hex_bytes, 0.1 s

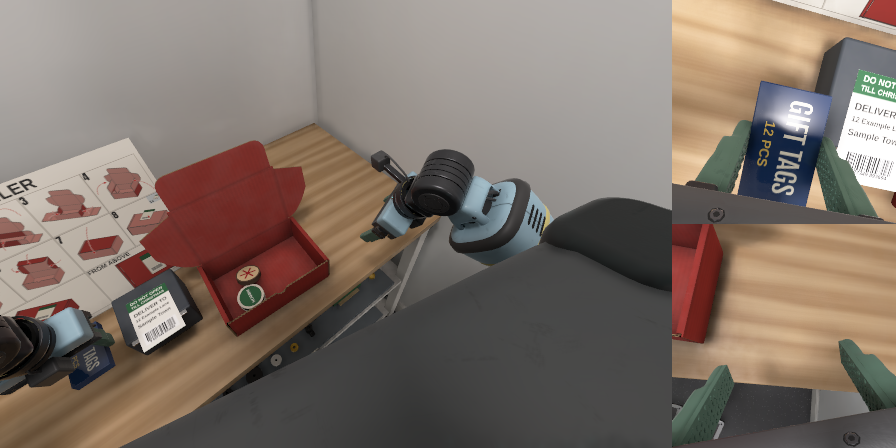R 89 459 375, -29 87 40, 54 -20 82, 89. L -409 494 121, -17 97 19, 76 0 65, 53. Base. Head -25 52. Camera 614, 0 79 62, 100 0 0

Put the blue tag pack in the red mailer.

8008008008008008002FB7F692F7E78008008008CA800800800800800
